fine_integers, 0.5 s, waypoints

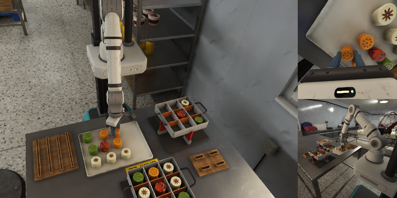R 572 -111 41, 0 0 -100, 78 -63 0, 39. Base. Camera 1299 -291 933, -67 32 -67, 36 93 8
57163,-11087,4071,28304,13567,33,3939,0,0,0

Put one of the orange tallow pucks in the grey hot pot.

57017,-8503,13118,28347,13433,63,2941,15,1,0
